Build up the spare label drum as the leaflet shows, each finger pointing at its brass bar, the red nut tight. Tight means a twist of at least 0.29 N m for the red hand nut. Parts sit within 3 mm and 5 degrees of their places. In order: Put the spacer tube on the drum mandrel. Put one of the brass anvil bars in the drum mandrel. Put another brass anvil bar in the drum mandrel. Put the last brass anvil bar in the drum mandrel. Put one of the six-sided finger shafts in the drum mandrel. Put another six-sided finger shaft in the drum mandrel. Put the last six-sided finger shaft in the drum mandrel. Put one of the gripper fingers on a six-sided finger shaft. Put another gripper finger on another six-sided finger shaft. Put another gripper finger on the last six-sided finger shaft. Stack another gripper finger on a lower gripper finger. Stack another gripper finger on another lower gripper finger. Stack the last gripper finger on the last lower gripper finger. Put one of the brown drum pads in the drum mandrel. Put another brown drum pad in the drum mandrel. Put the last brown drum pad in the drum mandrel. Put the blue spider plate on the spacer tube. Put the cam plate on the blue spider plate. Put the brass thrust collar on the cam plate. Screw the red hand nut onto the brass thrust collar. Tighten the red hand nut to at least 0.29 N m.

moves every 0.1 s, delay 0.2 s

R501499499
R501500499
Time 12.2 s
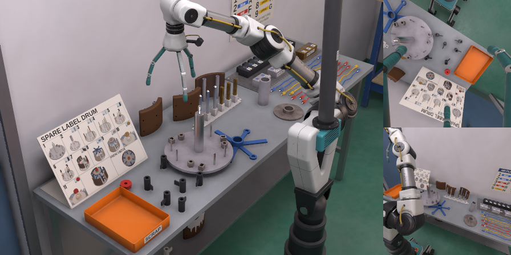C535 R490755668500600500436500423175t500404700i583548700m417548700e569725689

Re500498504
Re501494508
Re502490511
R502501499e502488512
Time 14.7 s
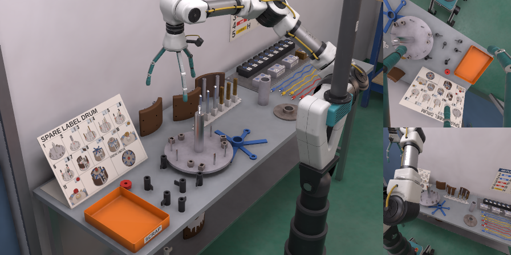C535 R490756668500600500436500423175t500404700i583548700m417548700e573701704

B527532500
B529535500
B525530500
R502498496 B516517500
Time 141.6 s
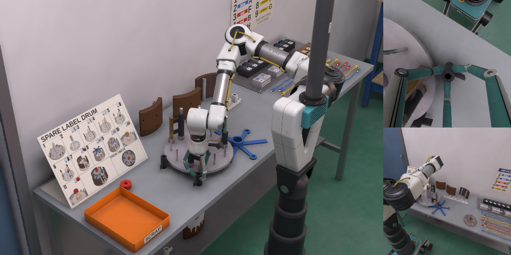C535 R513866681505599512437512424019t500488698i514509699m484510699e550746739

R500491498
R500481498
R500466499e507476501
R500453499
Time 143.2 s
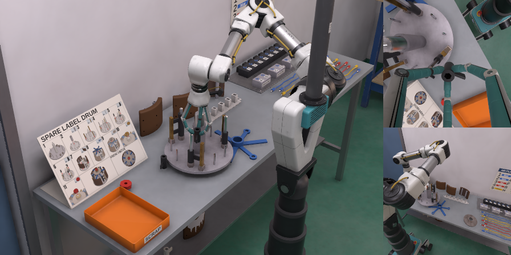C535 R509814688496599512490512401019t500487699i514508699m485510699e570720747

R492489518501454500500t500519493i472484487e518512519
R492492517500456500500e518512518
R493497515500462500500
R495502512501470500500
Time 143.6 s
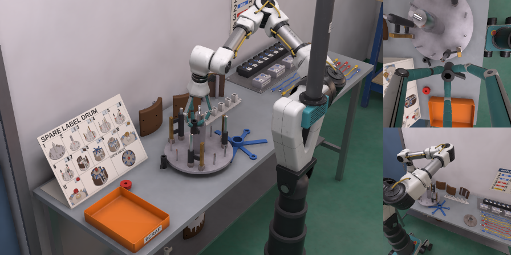C535 R506810694491599509538512408019t500487698i514509699m485510699e574723752

R497508506501482500500
R499510502501491500500
R500508499
R500504498
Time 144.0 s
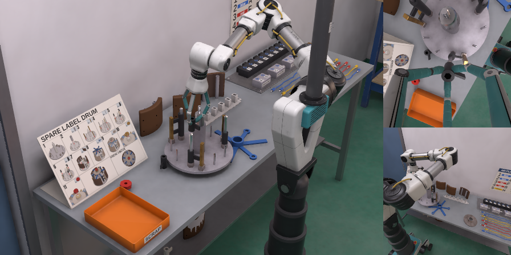C535 R505812698488599506566512426019t500487698i514509699m485510699e578727757

hold
hold
hold
R499500499499497499500
R499500500498494499500
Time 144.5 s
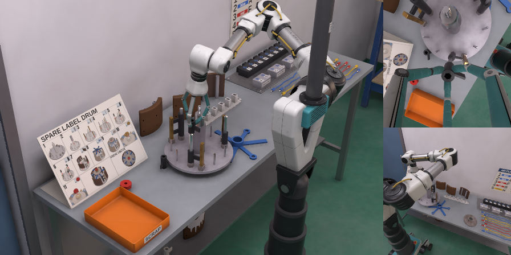C535 R504813698488599506567513427019t500487698i514509699m485510699e577728757

R498501501498491498500
R498501501498491498500
R498501501499490498500t500518493i471484486m529485487
R498501500499490498500
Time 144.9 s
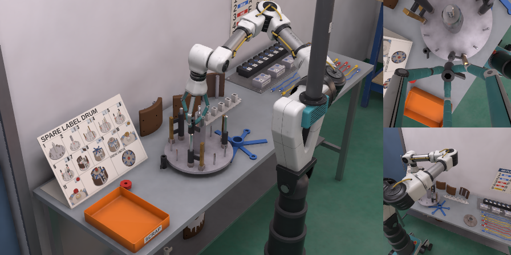C535 R504814699489599504571511430019t500487698i514509699m485510699e578730758

R498502500499491498500
R498503500499493498500
R499505499
R500507499500497499500
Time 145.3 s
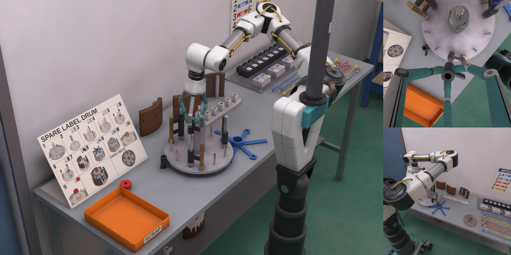C535 R504815699491600501579508439019t500487698i514509699m484510699e578732759

R501513498e499505501
R500519498
R500529498
R500535498
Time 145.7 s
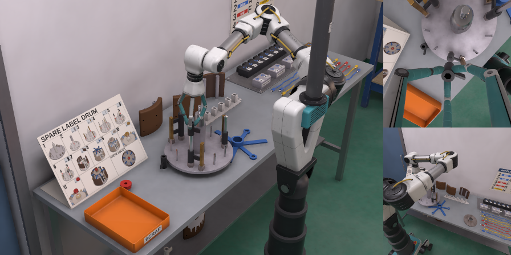C535 R503817699493600500582506443019t500487698i514509699m484510699e577734759

R500538499
R500535499
R501527499t500517494m529486487
R501518498e499508501
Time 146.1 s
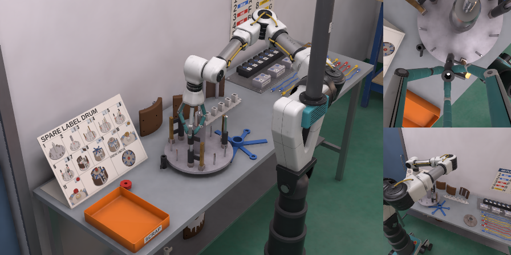C535 R503830699493600500582506443019t500487698i514509699m484510699e575741759

R500509498e500504501
R500503498e501501501
hold
hold
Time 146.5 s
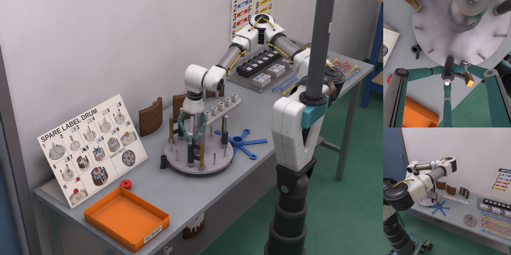C535 R503837699493600500582506443019t500487698i514509699m484510699e574743760

Rt500513496i478488491m523489491
R500499499t500504499i492496498m508496498
Rt500499500i501500500m499500500
R500497499t500499500i501501500m499501500
R500492498t500498500i501501500m499501500
R500485498t500498500i501501500m499501500
R500474498t500493500i505502500m496502500
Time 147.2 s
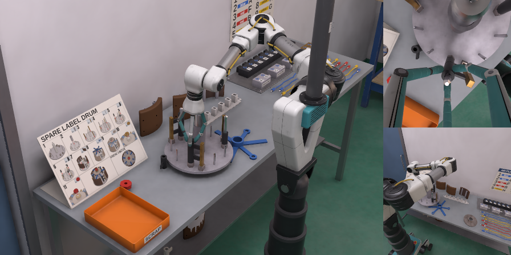C535 R503836699493600500582506443023t500485699i516510700m482511699e574743760

R499465499t500487500i509505500m490505500
R495463500501498499500t500488501i509504500m492504500
R489468501502493497500m496502500
R478488505504485493500e479493484
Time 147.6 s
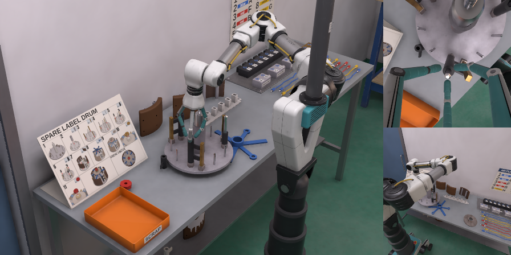C535 R503829699493600500582506443036t500477699i521513700m478513699e575740759

R466509508506478490500t500499500e465503476
R457531510509473489500
R453544510511470489500
R456553510512471490500
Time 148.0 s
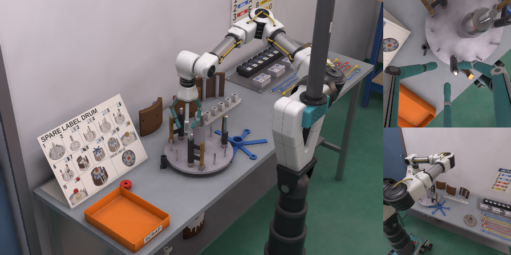C535 R496825702501600504591501459048t500470700i526515700m474516699e565738751

R460556509511473492500
R469555507509478495500
R477550506508484497500e477529475
R487539503505490499500e486522484
